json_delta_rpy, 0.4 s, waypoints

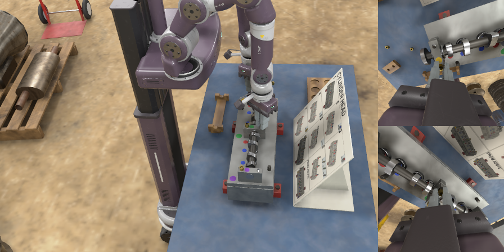R 325 -244 188, 0 0 -100, 76 -65 0, 12. L 273 -49 186, 1 0 -100, -44 -90 0, 12. Base. Camera 386 -1273 1196, -22 69 -69, 98 19 -12

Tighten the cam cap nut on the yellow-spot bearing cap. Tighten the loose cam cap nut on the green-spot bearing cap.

{"right": {"rotation": {"roll": 0.1, "pitch": -0.1, "yaw": -50.1}, "grip": 0.07}, "left": {"position": {"x": -0.5, "y": 0.0, "z": 0.8}, "rotation": {"roll": 0.2, "pitch": 0.3, "yaw": -55.0}, "grip": 0.07}}
